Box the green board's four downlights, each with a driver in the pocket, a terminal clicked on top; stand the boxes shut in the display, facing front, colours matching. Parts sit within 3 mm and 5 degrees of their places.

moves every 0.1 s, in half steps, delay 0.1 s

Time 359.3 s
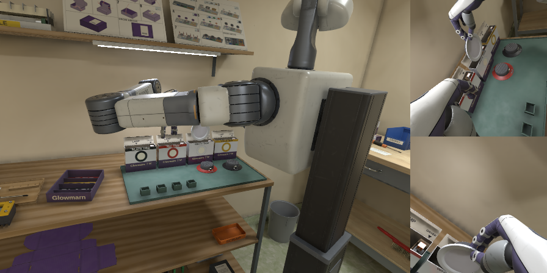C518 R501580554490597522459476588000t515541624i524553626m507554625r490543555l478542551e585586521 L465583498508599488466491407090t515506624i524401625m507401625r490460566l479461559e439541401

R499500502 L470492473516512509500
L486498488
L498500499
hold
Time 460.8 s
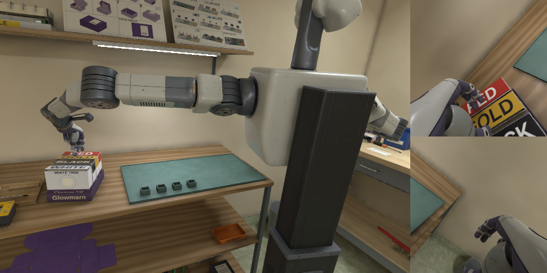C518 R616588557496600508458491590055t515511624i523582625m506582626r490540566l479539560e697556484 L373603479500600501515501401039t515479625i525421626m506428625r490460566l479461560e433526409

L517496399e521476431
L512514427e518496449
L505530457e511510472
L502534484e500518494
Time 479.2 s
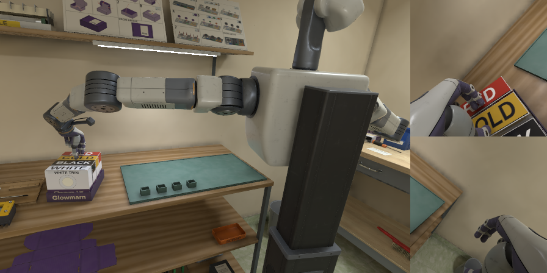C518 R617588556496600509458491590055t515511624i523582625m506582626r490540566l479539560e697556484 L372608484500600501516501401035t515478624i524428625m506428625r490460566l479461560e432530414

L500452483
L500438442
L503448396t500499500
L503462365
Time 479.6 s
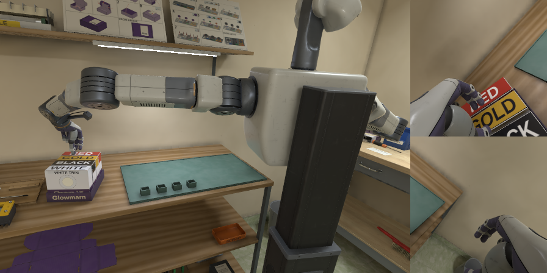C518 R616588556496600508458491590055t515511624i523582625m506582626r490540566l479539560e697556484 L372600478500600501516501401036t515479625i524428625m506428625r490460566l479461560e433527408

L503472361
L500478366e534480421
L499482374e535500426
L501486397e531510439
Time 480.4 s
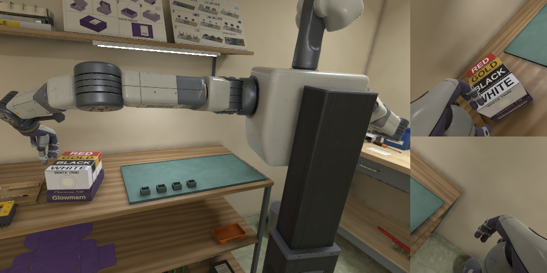C518 R616588556496600509458491590055t515511624i523582625m506582626r490540566l479539560e697556484 L372592437500600502516502401035t515478625i524428625m506428625r490460566l479461560e444522381

hold
hold
hold
hold
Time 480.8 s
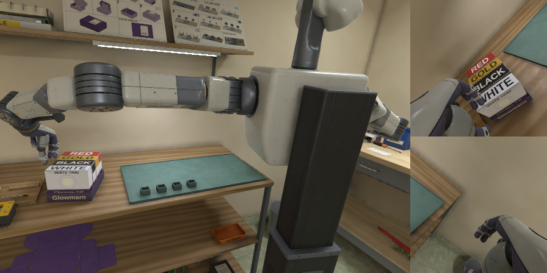C518 R616588556496600508458491590055t515511624i523582625m506582626r490540566l479539560e697556484 L372592437500600501516501401035t515478625i524428625m506428625r490460566l479461560e444522381

hold
hold
hold
hold
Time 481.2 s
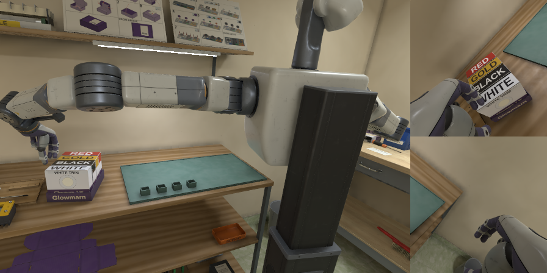C518 R616588556496600509458491590055t515511624i523582625m506582626r490540566l479539560e697556484 L372592437500600501516501401035t515478625i524428625m506428625r490460566l479461560e444522381

hold
hold
hold
hold
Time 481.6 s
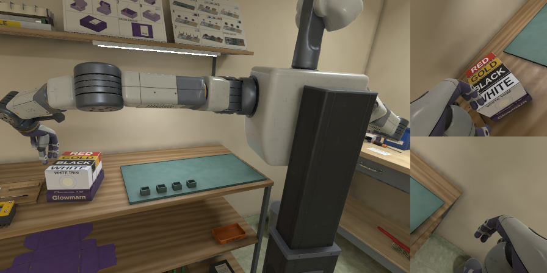C518 R616588556496600509458491590055t515511624i523582625m506582626r490540566l479539560e697556484 L372592437500600501516501401035t515478625i524428625m506428625r490460566l479461560e444522381

done
